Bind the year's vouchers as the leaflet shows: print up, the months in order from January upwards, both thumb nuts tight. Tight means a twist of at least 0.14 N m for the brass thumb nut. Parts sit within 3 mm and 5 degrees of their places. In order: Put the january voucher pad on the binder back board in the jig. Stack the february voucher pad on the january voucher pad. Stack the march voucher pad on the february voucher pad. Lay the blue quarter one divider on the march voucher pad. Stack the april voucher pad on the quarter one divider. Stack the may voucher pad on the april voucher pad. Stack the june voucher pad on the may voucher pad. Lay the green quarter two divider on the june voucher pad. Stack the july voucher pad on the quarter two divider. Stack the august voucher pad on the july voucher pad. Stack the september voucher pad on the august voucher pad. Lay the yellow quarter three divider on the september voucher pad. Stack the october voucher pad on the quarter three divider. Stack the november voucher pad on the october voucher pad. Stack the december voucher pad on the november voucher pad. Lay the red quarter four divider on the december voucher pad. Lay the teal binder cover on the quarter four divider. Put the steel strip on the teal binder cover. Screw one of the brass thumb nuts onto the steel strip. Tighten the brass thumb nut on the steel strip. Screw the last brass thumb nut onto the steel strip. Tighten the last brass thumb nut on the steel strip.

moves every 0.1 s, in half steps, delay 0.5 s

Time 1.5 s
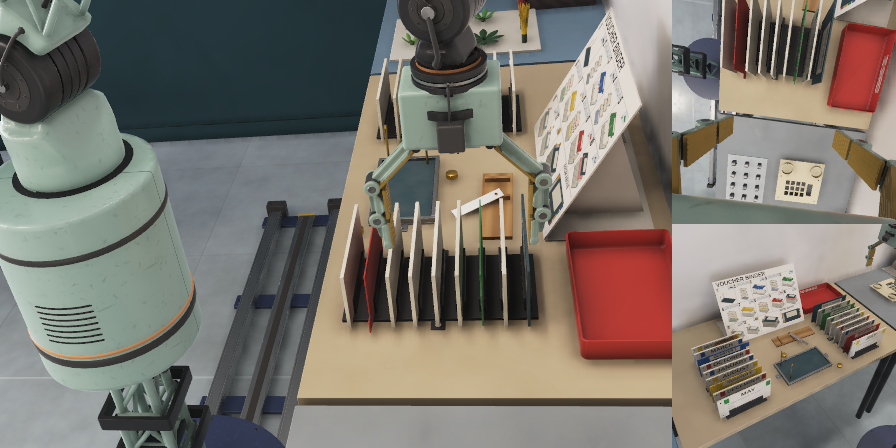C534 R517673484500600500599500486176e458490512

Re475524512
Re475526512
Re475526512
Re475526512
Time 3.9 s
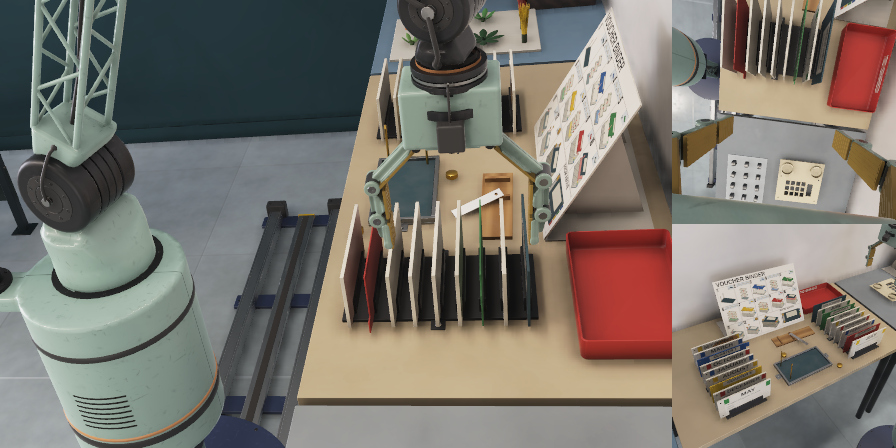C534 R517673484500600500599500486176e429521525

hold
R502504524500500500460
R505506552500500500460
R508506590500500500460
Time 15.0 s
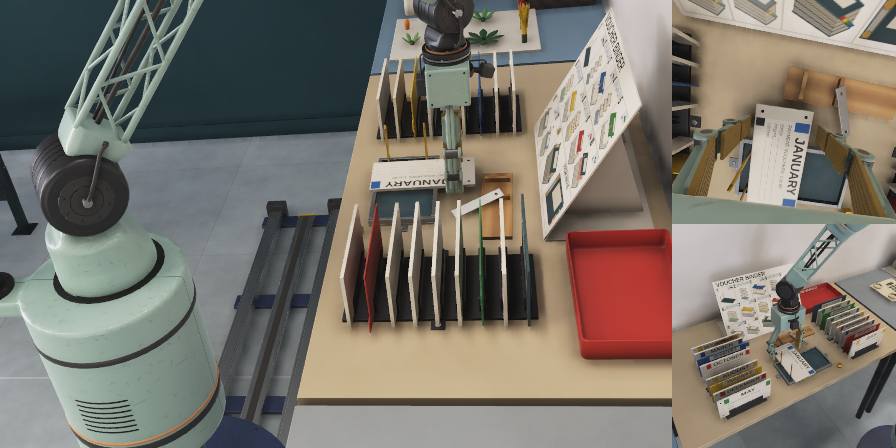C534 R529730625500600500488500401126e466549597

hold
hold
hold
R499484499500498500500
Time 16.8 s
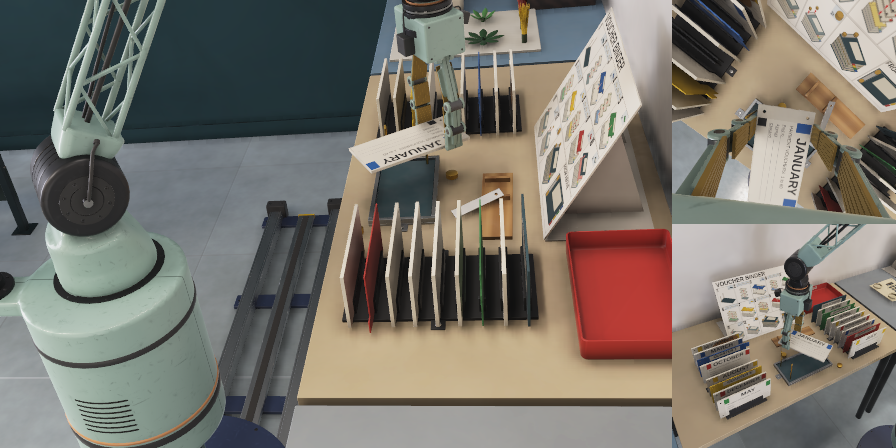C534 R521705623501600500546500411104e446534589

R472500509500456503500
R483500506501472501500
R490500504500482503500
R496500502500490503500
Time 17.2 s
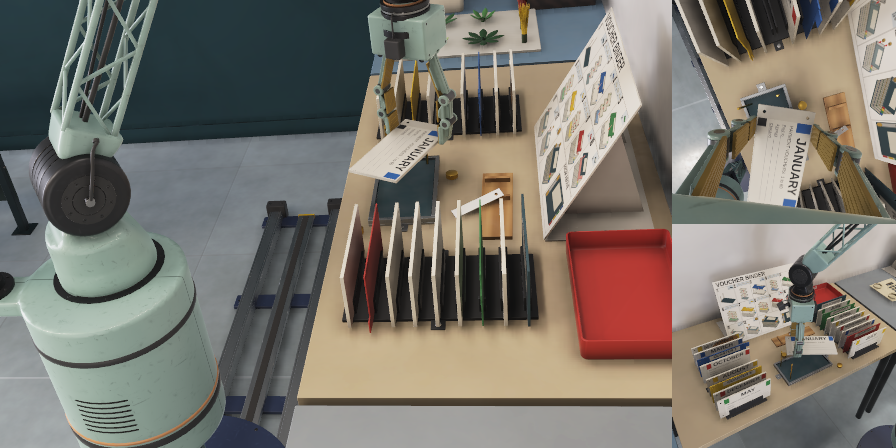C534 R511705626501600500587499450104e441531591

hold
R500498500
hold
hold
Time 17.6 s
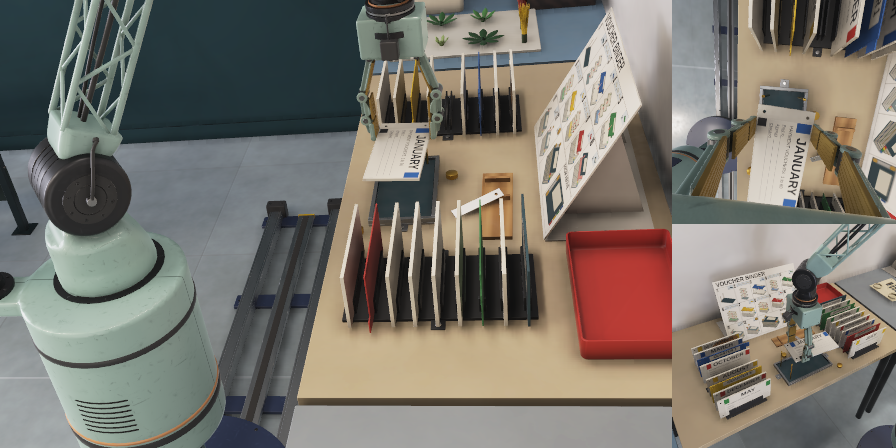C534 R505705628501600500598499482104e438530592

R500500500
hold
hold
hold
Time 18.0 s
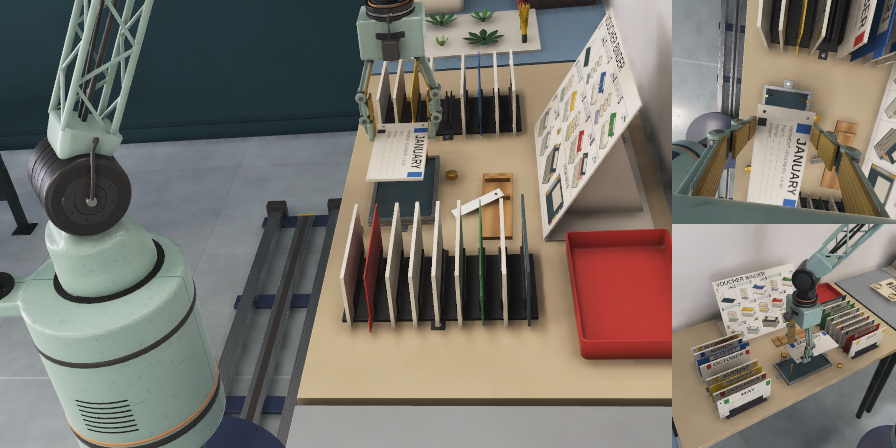C534 R505705628499600500599501486104e438530592

R500500500499500499500
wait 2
R502498513500498500500
R504498528
R505500535499496501500
R505502532
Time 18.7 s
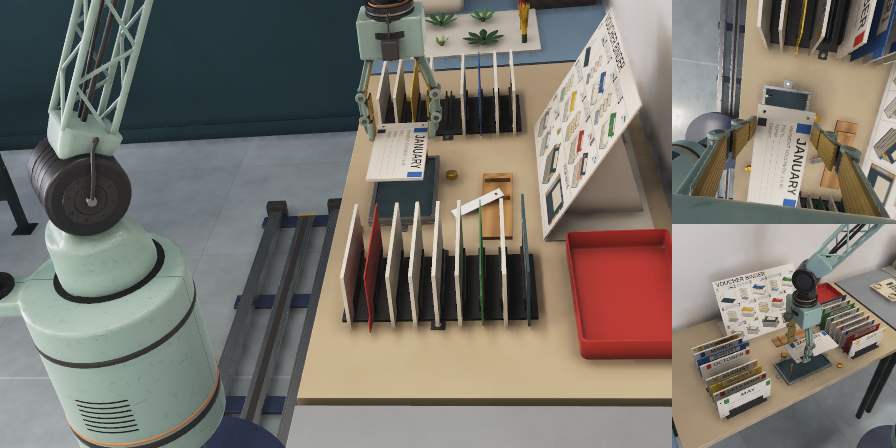C534 R505705628500600500599500486104e438530592

R503508520
R500514508
R501520501
R499526499
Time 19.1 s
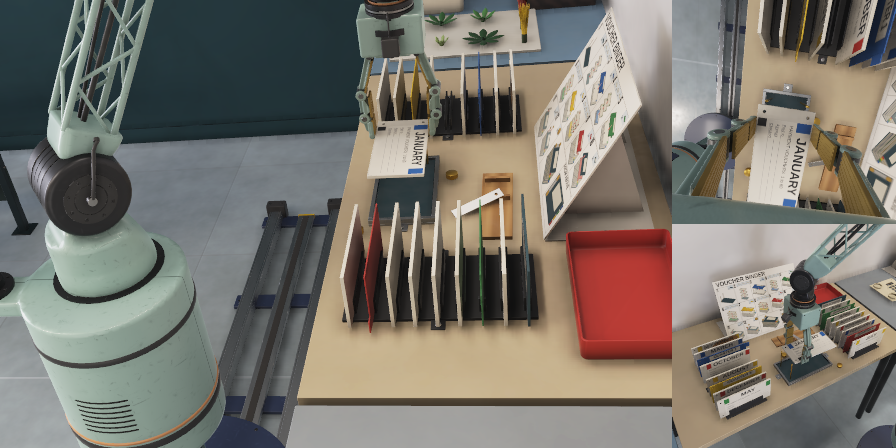C534 R505705632500600500599500487104e438531593

R500544500
R500564500
R500576500
R500574500
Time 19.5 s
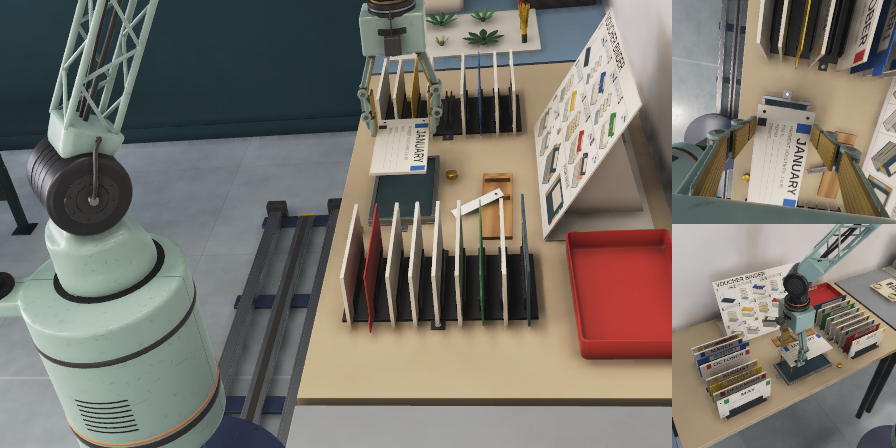C534 R505707636499600499599500488104e440533597

R500556500
R499538499
R499516499
hold
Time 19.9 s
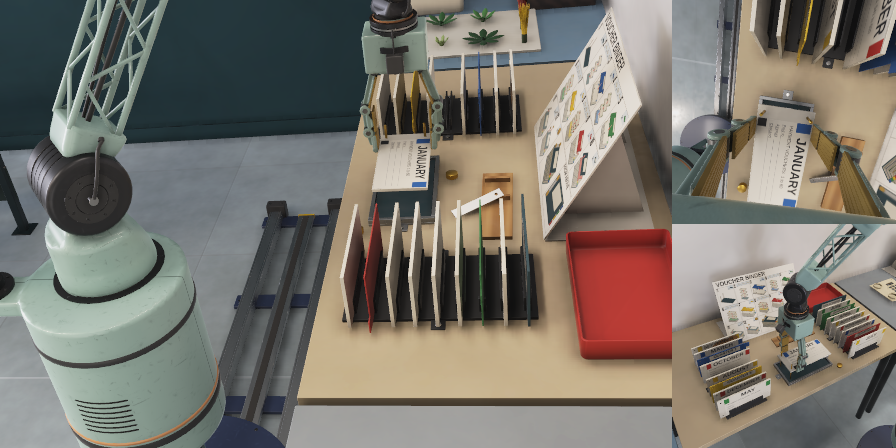C534 R506718635499600499599501488104e446536600

hold
hold
hold
R500480500500500500512
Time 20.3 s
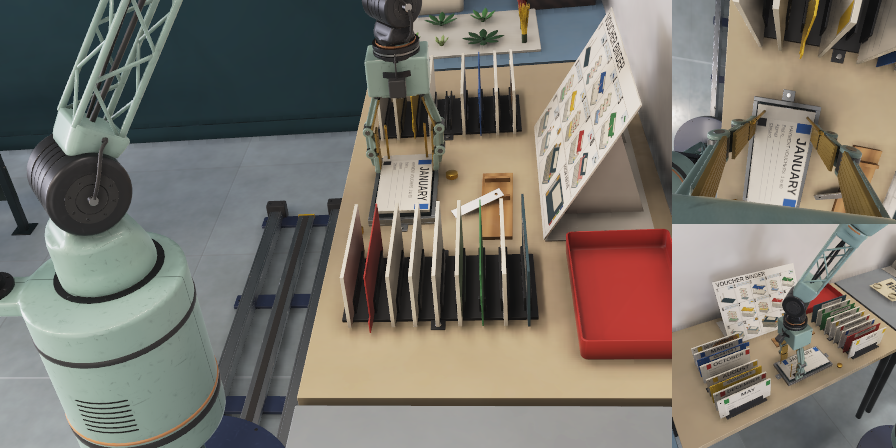C534 R505729635499600500599501488104e453543604

R500462500
R500464500
R500486500500500500500
hold
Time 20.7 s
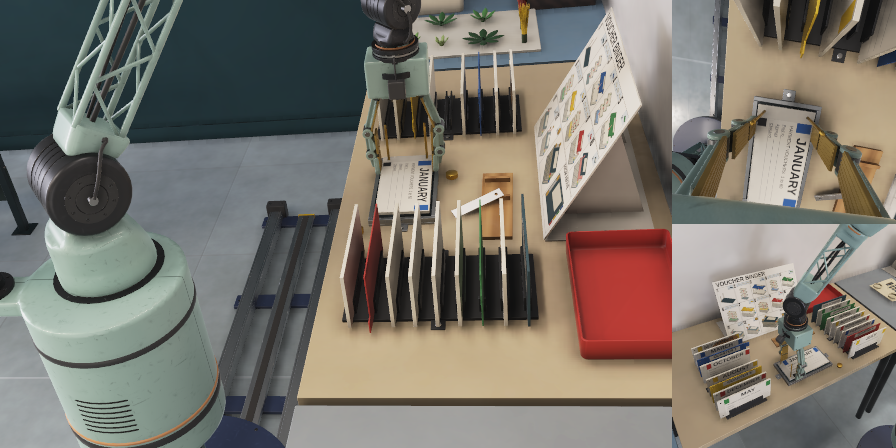C534 R505729635500600500599500488104e454543604

hold
hold
hold
R498488479500500500460
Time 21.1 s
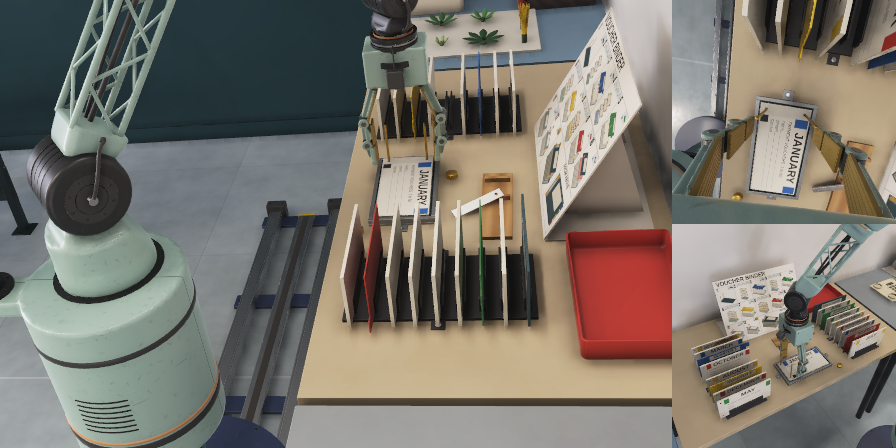C534 R506723635500600500599500488116e450540602

R495472453500500500460
R491452420500502500460
R489440398500502500460
R486432384499502501460
R484430380499502501460
R486436379496502502460
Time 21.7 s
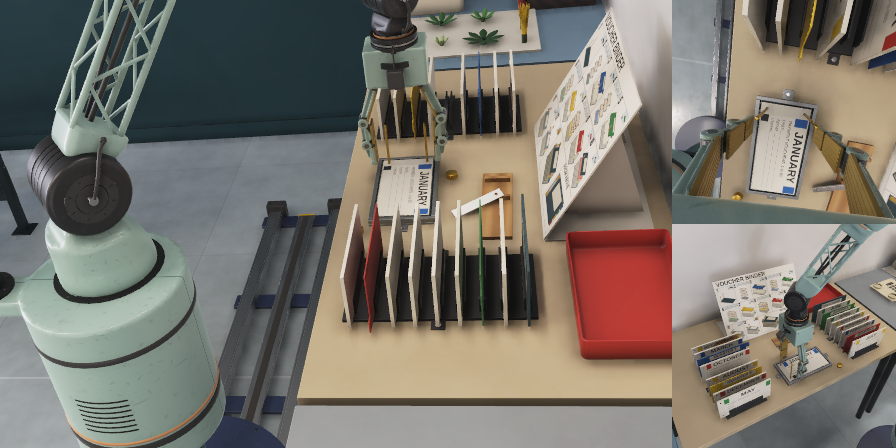C534 R505723634500600500599500488116e450539601

R486442376496502502468
R484456372
R484474369
R484496372
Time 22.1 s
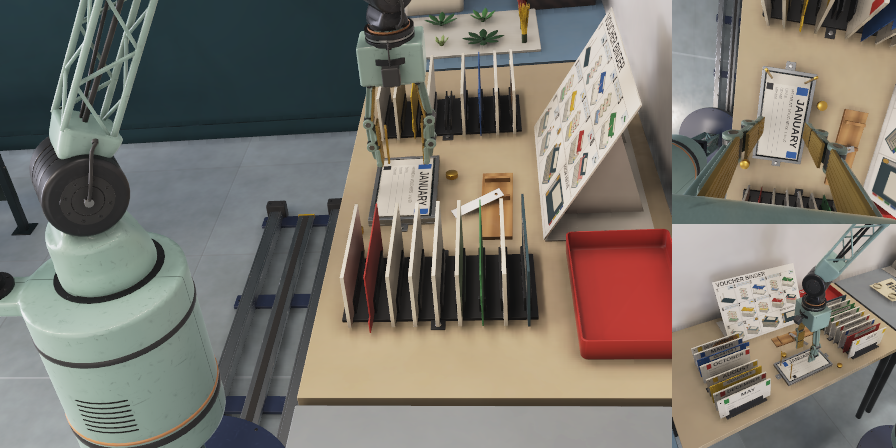C534 R503711615501600501599500487070e441530586

R486514379
R486534390
R486544401
R488542422
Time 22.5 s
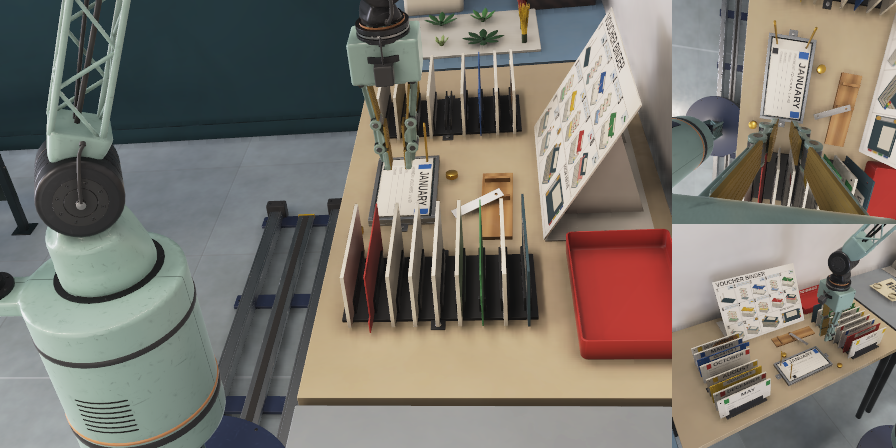C534 R500699590501600503599499486024e429522569

R492532442
R495520470
R497508489
hold
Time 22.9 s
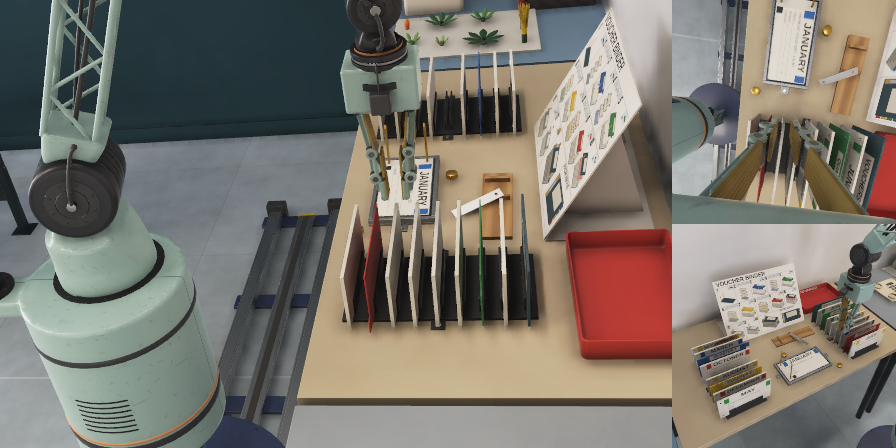C534 R498701565501600503599500486024e428521558

hold
R500500500497500500476
hold
hold
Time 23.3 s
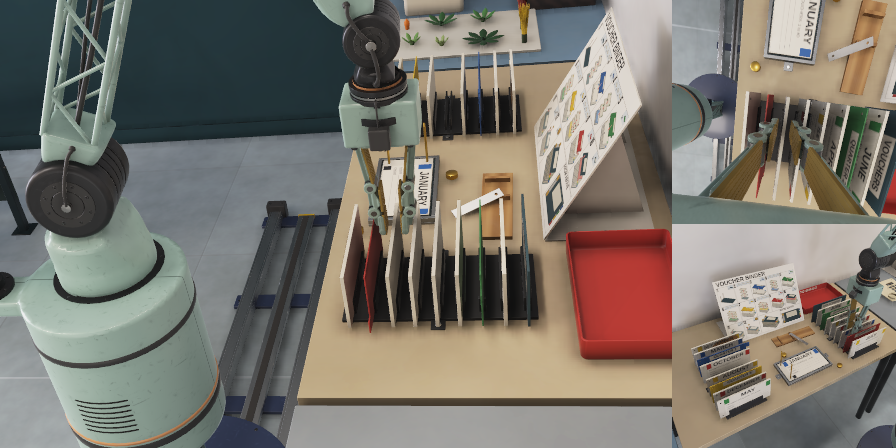C534 R496708553500600502599500486024e434523552

hold
hold
hold
R501496501
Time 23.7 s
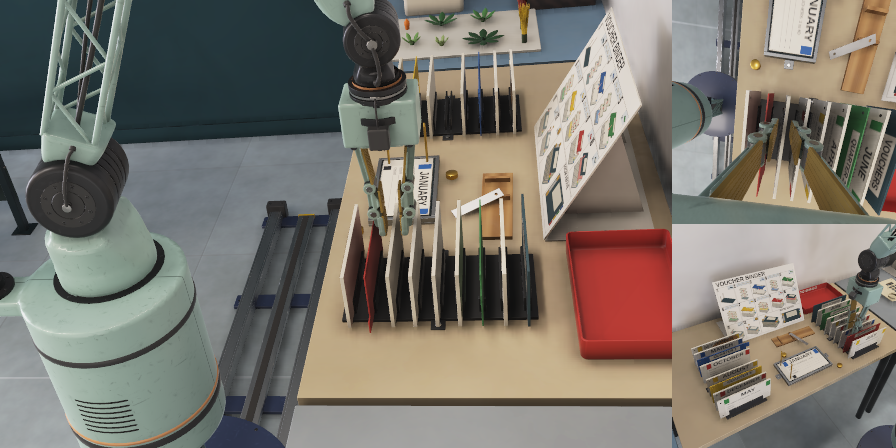C534 R496708553500600500599500486024e434523553

R503476503
R503448508
R503416525
R505394544
R505386552
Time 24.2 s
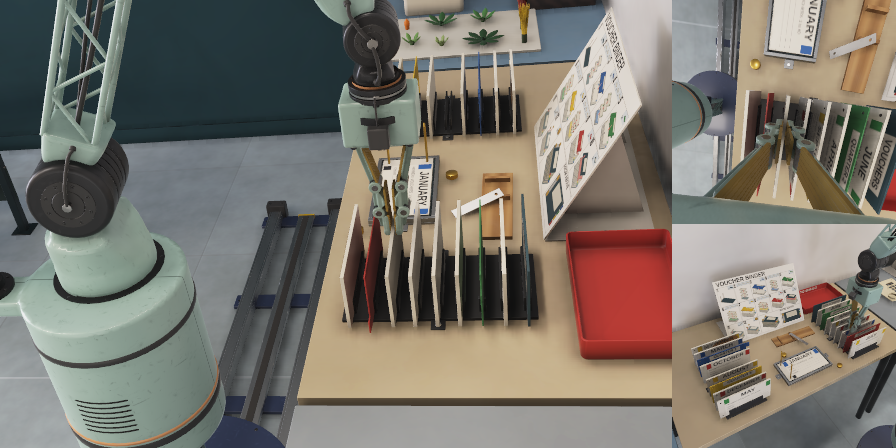C534 R496708553500600500599500486005e433523553

R508396552503502503500
R514430552504514507500
R521464553506530511500
R528492563506550517500
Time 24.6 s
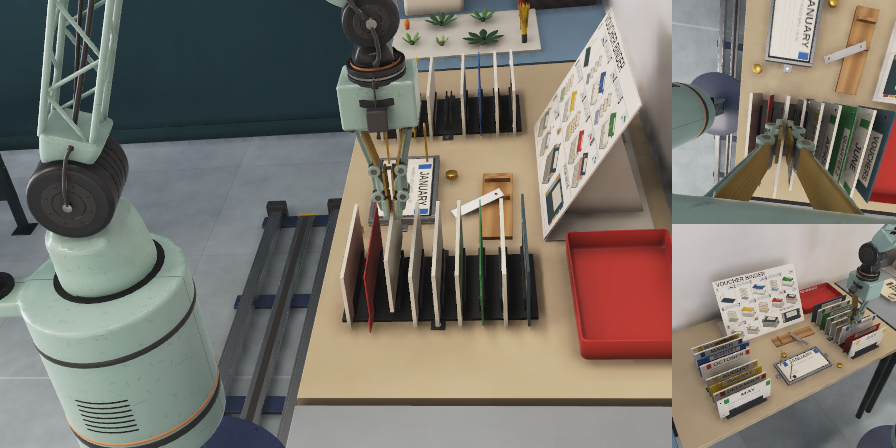C534 R496699555500600500599499486005e425520554

R534504574510564521500
R540512583515570519500
R542510584519574518500
R540508585522574515500
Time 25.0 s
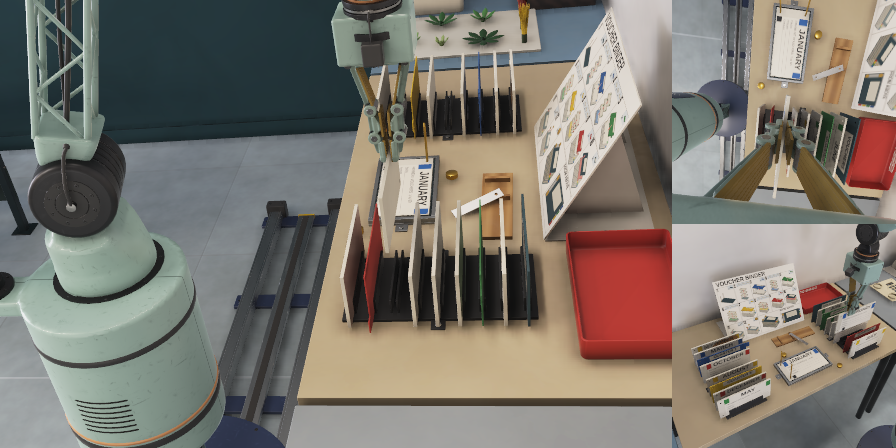C534 R498678565500600499598500482005e410515558

R540508585522576512500
R540510585524576509500
R540508585527576506500
R543510582527574504500
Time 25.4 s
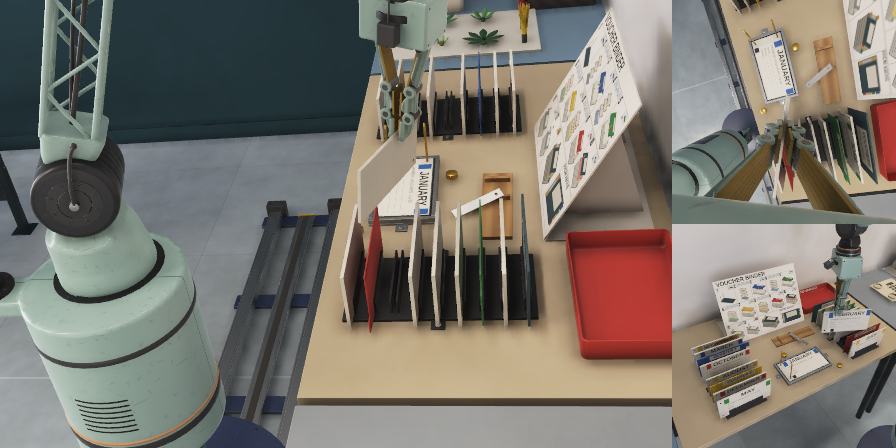C534 R504677580488599506582513444005e423519561

R540514580528572502500
R533536567530558498500
R524560550530542495500
R513588529530524495500
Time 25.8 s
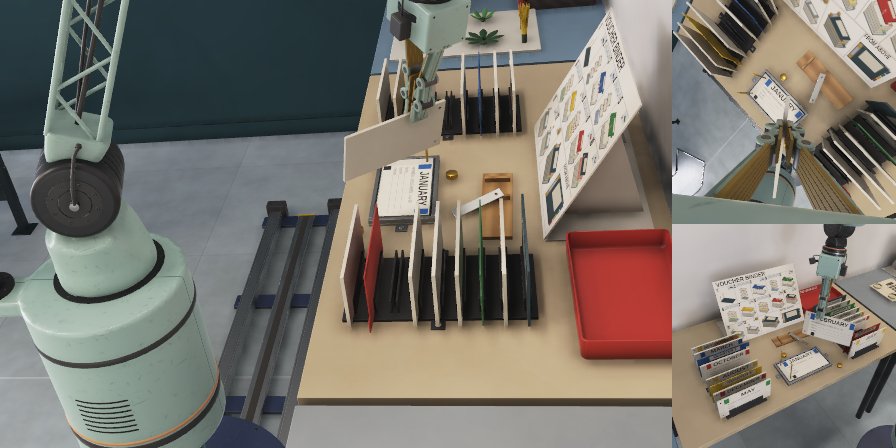C534 R512679597486596525541528413005e433523563

R505606515528510496500
R503602508525504497500
R503584506518502498500
R499560507
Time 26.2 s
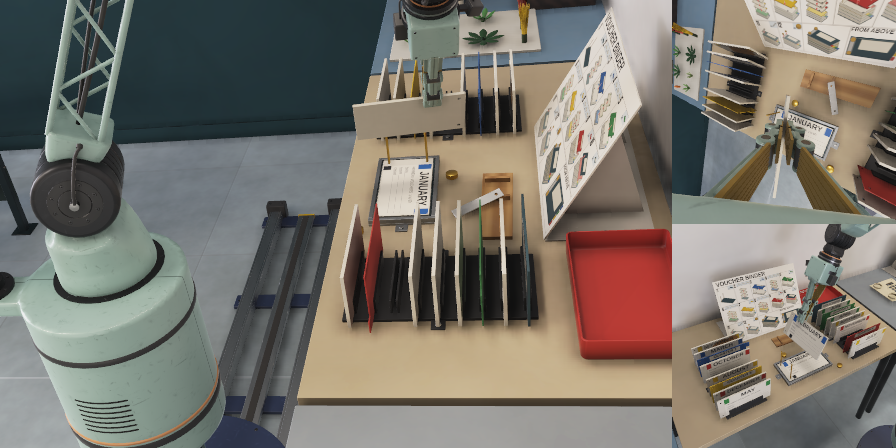C534 R520683614501589545497545411005e436525564

R500546508503500500500
R500528508
R500514503
hold
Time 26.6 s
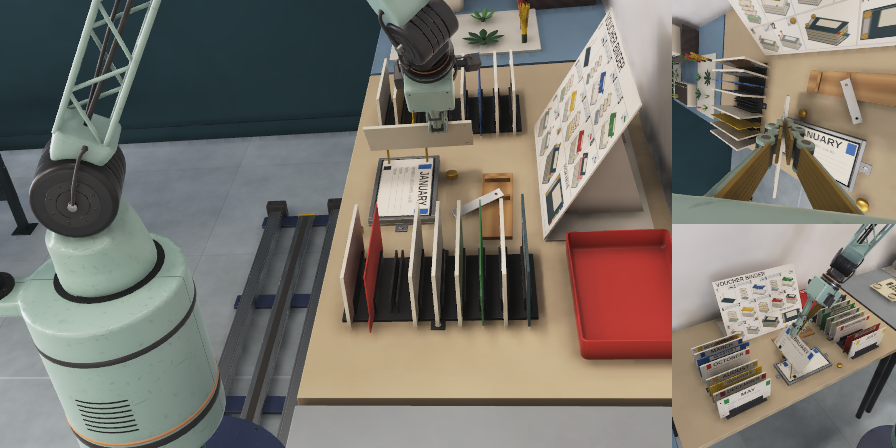C534 R522702619508579561489561422005e454534562

hold
R500500500499500499540
R500500500497500500540
R501500501497500500540
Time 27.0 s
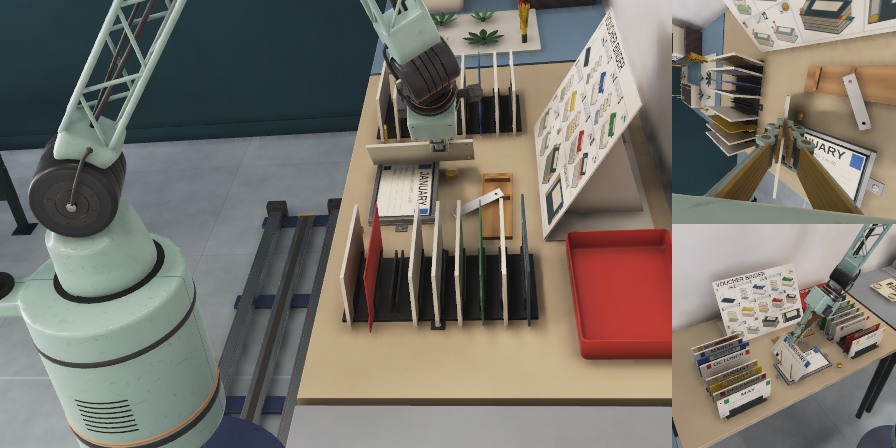C534 R523712620509576564490565425005e464541562

R502502504494500500540
R499508507490500502540
R499516507483500503540
R502528510475500503540
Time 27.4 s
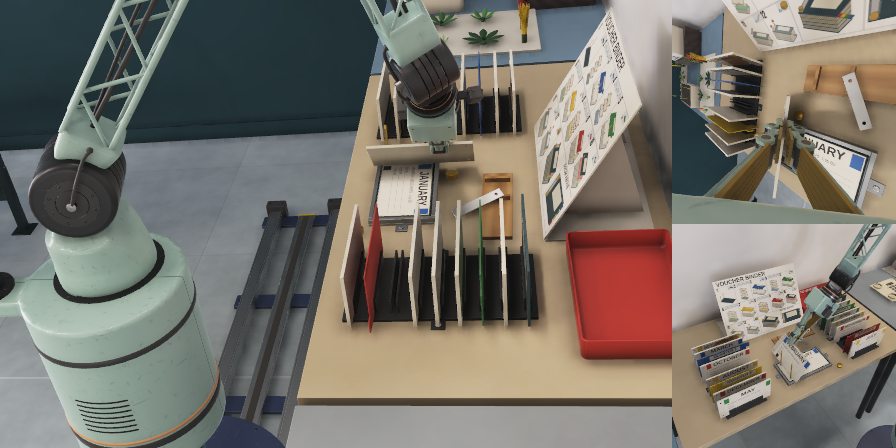C534 R522712620509576564489565424005e464541562

R503536514469500504540
R502540518466500504540
R502540521466500504531
R503536520466500504500
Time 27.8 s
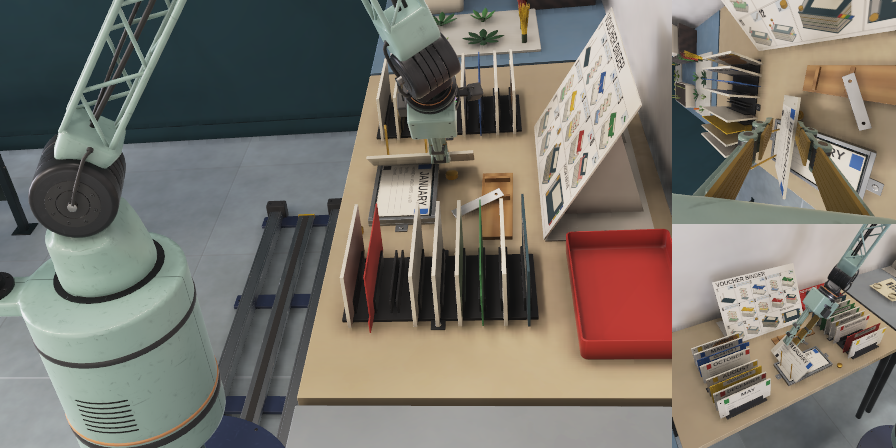C534 R522713621508579561489562422052e463540564

R507526513468500502500
R510518504470500502500
R510512498472498501500
R513518495470498502500
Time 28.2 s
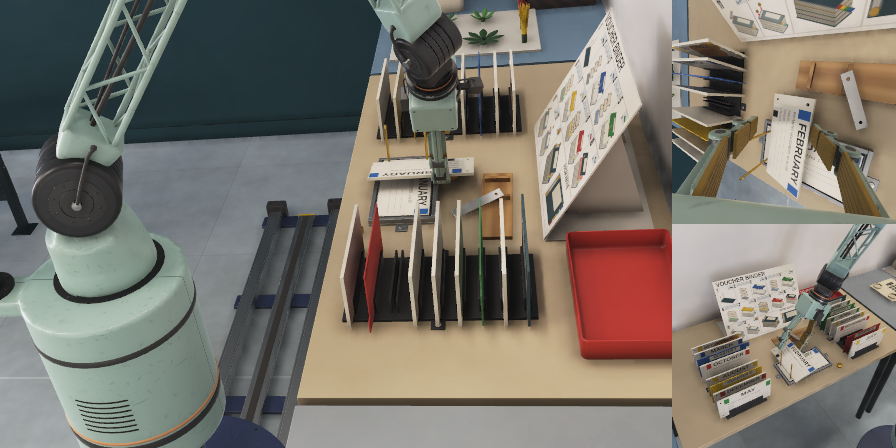C534 R523720623505589545488546412109e463541573

R517520497469498504500
R521520495469498504500
R517514494476498502500
R510506496486500500500
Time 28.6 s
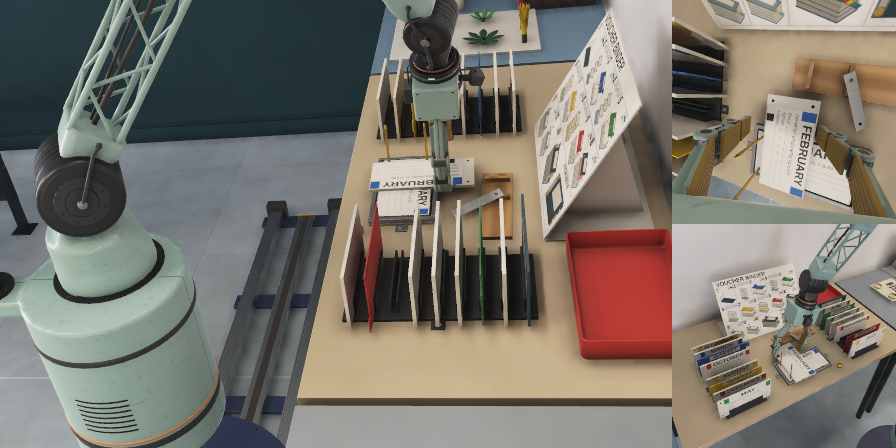C534 R524725626503597526487526404126e463543585

hold
R500500500497500497500
hold
hold
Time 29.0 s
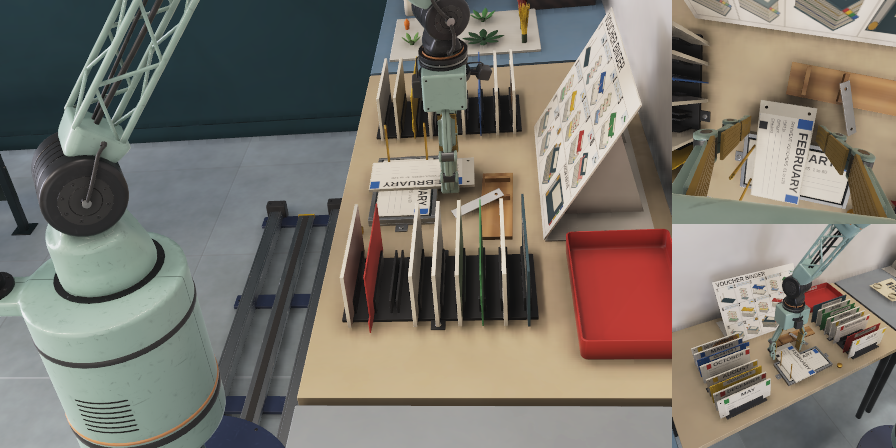C534 R527729625500600506488506401126e465547594

R500500500500500500466
hold
hold
hold
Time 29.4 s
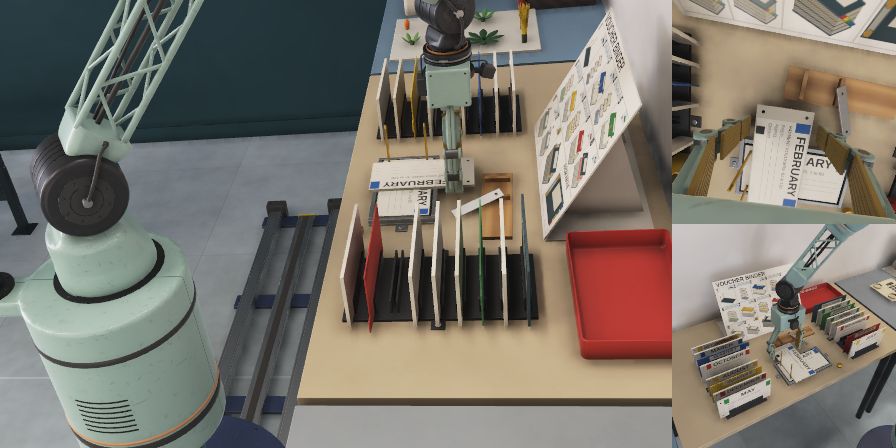C534 R529730625500600500488500401126e466549597

hold
hold
R499494499500498500500
R498474496500496500500
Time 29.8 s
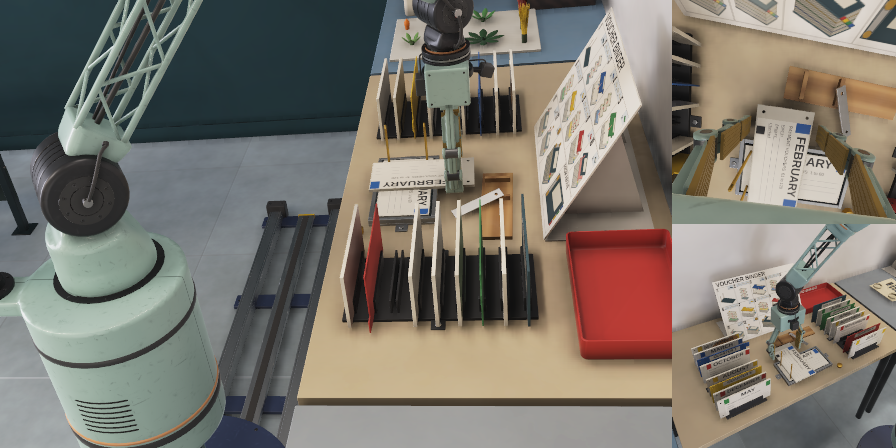C534 R529729625500600500488500401123e466549597

R498444493500492500500
R497410486501484501500
R494396483500474503500
R488404486500466503500
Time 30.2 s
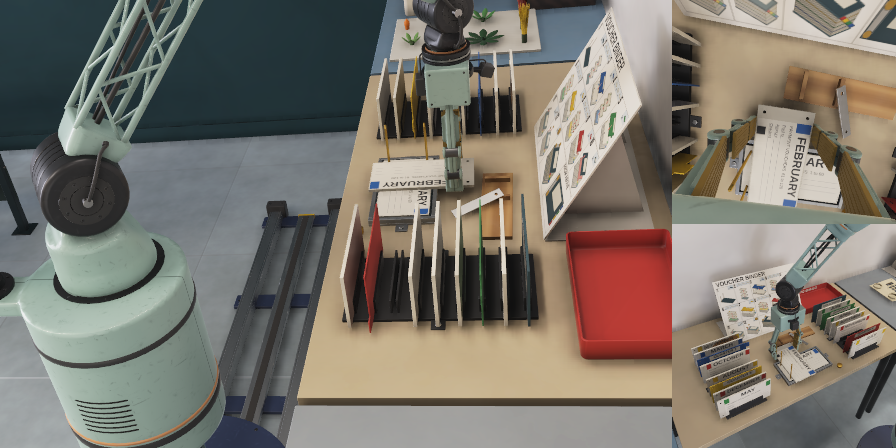C534 R529729625500600500488500401104e466549597

R483432495499456501500
R469466504499440501500
R459490511499428501500
R455502515499424501500
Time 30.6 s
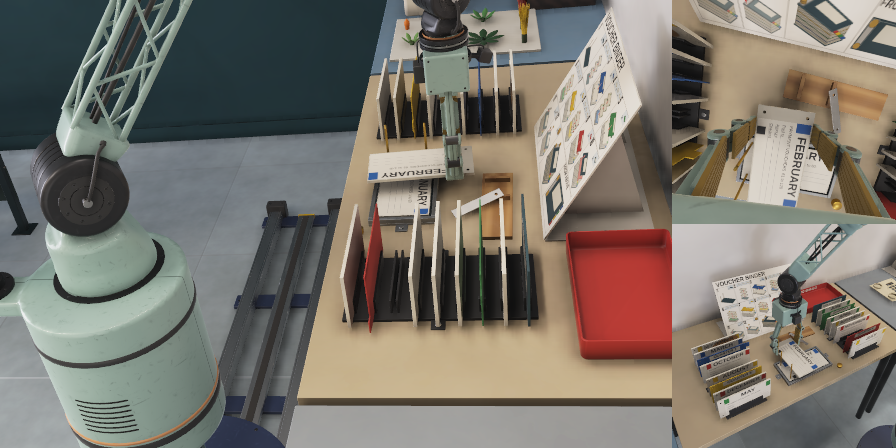C534 R528719623501600500495500400104e459543593

R452502515500424503500
R452502515500424503500
R452502515500426503500
R455502515500428503500
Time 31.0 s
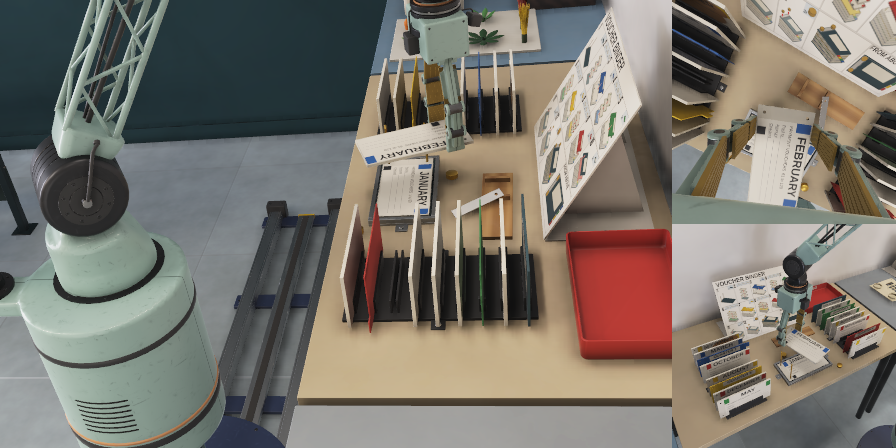C534 R524704622501600501527500404104e449535589

R461502512500434503500
R469500509500448503500
R479500508500464503500
R486500506500476503500
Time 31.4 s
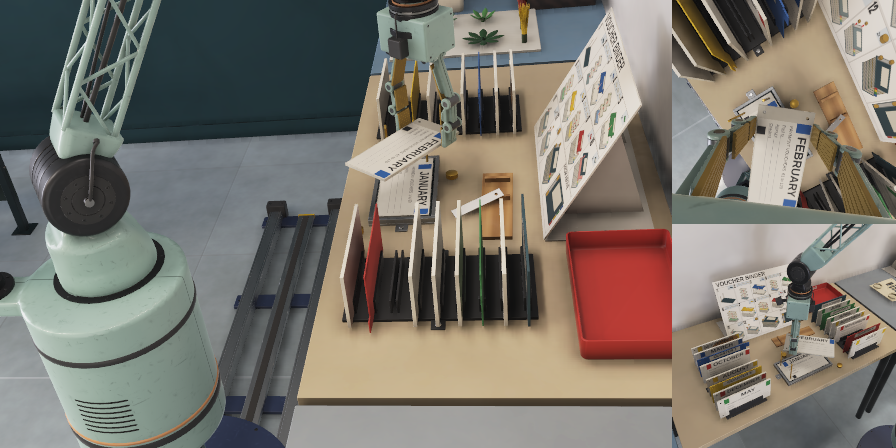C534 R515705625501600500574499433104e443532590

R492500503501486501500
R496500502500494500500
R500498500
hold
